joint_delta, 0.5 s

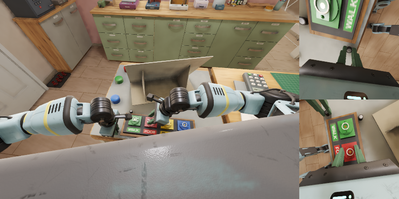R joints 68 42 -84 122 -121 59 4, 356 -55 80, 13 49 -86, 97 -25 0, 32. L joints 73 36 -90 118 -118 85 -22, 337 123 44, 1 -1 -100, -97 26 -1, 17. Torso joints 503. Base. Head -9 54. Camera 106 -11 598, 58 -9 -81, -16 -99 0

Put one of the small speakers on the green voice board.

R585587547509661534416500 L559401545452577567528492 T501 B500500500
